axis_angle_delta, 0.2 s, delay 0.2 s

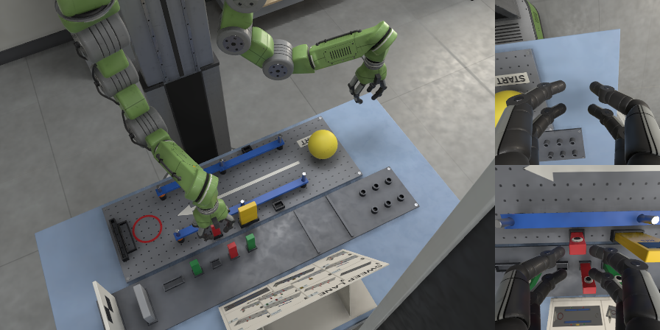R 463 -107 99, 2 3 -100, -1 100 3, 32, tips 18 -24 146, 18 24 147, -18 24 147, -18 -24 147. L 257 533 140, 0 0 -100, 14 99 0, 32, tips 18 24 147, 18 -24 146, -18 -24 147, -18 24 146. Base. Camera 1010 -188 1325, -49 18 -85, 42 91 -5

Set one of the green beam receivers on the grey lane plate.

right position: 4.8 4.7 1.9; rotation: -0.75 0.58 -0.31 1.5; gripper: 3.3; thumb: 0.0 -0.1 0.0; index: 0.0 0.1 0.0; middle: 0.0 0.1 0.0; ring: 0.0 -0.1 0.0
left gripper: 3.1; thumb: 0.0 0.0 0.0; index: 0.0 0.0 0.0; middle: 0.0 0.1 0.0; ring: 0.0 -0.1 0.0
base: 0.0 0.0 0.0
